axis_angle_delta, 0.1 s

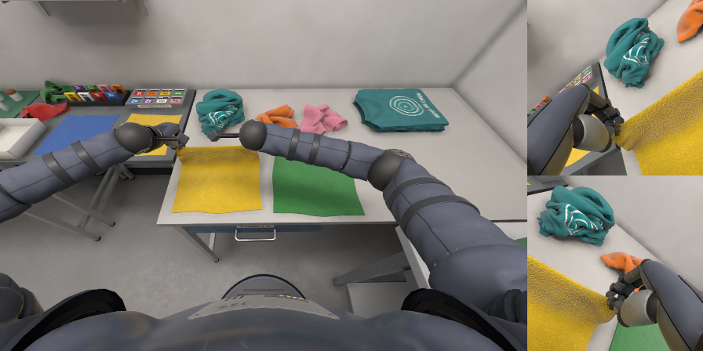R 589 38 928, 16 1 -99, 99 0 16, 0, tips 18 49 120, 22 60 127, 4 55 124, -12 50 122, -28 53 109. L 578 286 928, 16 0 -99, -99 -1 -16, 0, tips 13 -49 120, 21 -57 126, 2 -57 126, -12 -50 122, -27 -52 109. Base. Head 0 56. Camera 124 1 1427, 56 0 -83, 0 -100 0

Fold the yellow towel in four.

right position: -2.7 -0.1 1.0; rotation: -0.13 -0.99 -0.01 2.0; thumb: 0.3 2.8 -1.9; index: -0.3 -2.7 -1.2; middle: 0.1 -1.1 -0.5; ring: 0.0 0.1 0.0; little: 0.0 0.0 0.0
left position: -2.7 0.0 1.0; rotation: -0.02 -1.00 -0.02 2.5; thumb: 0.7 -2.9 -1.9; index: -0.1 2.5 -1.2; middle: 0.2 1.3 -0.6; ring: 0.0 0.0 0.0; little: 0.0 0.0 0.0
base: 0.0 0.0 0.0
